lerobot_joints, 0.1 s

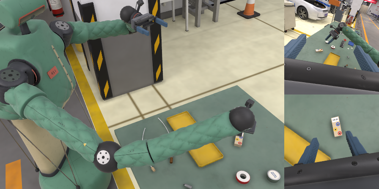R joints 71 25 -46 57 -96 87 -55, 1055 -194 150, 12 57 -82, 98 -21 0, 62. L joints 60 54 -38 139 42 -53 -133, 669 128 441, 79 -61 -7, -61 -79 2, 110. Torso joints 594. Camera 869 -979 984, -20 74 -64, 98 19 -9
{"right_j1.pos": 70.8, "right_j2.pos": 24.8, "right_j3.pos": -46.3, "right_j4.pos": 56.5, "right_j5.pos": -95.9, "right_j6.pos": 87.0, "right_j7.pos": -54.9, "right_grip.pos": 57, "left_j1.pos": 60.2, "left_j2.pos": 53.5, "left_j3.pos": -37.6, "left_j4.pos": 138.8, "left_j5.pos": 42.2, "left_j6.pos": -53.2, "left_j7.pos": -132.9, "left_grip.pos": 100, "t1.pos": 593.6}

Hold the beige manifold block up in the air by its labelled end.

{"right_j1.pos": 69.8, "right_j2.pos": 22.9, "right_j3.pos": -47.3, "right_j4.pos": 53.7, "right_j5.pos": -96.9, "right_j6.pos": 84.4, "right_j7.pos": -56.8, "right_grip.pos": 57, "left_j1.pos": 60.3, "left_j2.pos": 53.5, "left_j3.pos": -37.6, "left_j4.pos": 138.8, "left_j5.pos": 42.2, "left_j6.pos": -53.2, "left_j7.pos": -132.9, "left_grip.pos": 100, "t1.pos": 593.6}
